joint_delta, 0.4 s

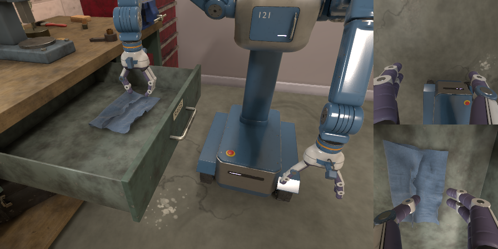R joints 155 48 107 124 53 100, 472 -416 714, 0 0 -100, -9 100 0, 51, tips 0 -39 145, 12 29 147, -12 29 147. L joints 113 -7 82 6 -26 92, 589 176 539, 5 -1 -100, 1 -100 1, 126, tips 0 75 145, 12 -74 147, -12 -74 147. Torso joints 484. Camera 1103 -30 1085, -76 -26 -59, -30 95 -3

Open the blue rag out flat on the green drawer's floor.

R492536539436486594477t500515498i500488498m500488498 L500500500500500501500
